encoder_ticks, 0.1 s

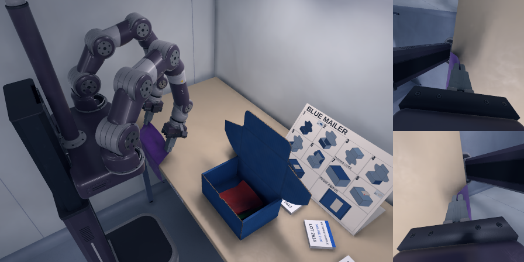R joints -28 41 28 99 19 35 -80, 288 -23 65, -40 0 -91, -91 0 40, 2. L joints 2 37 31 106 -2 30 -90, 287 202 65, -42 0 -91, 91 0 -42, 2. Torso joints 807. Base. Camera -64 -870 951, 38 65 -66, 85 -53 -3
1733,2511,2367,3170,2260,2452,1140,2,2073,2469,2400,3257,2026,2392,1020,2,807,0,0,2048

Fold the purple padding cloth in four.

1759,2565,2338,3098,2224,2483,1152,0,2072,2516,2372,3185,2031,2425,1016,0,807,0,0,2048
